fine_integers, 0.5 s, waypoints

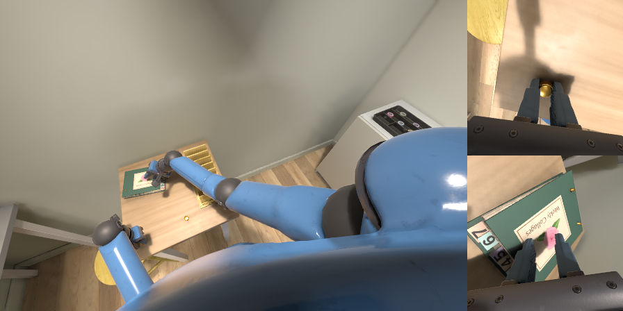R 604 217 850, 24 67 -70, 24 66 71, 31. L 328 301 815, 1 0 -100, 17 -98 0, 20. Base. Camera 93 -26 1620, 52 -20 -83, -36 -93 0
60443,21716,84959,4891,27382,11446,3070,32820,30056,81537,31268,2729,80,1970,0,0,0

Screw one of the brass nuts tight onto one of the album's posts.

60393,21645,84075,4926,27451,11330,3165,33186,30143,83837,31262,2736,41,0,14,-9,-1
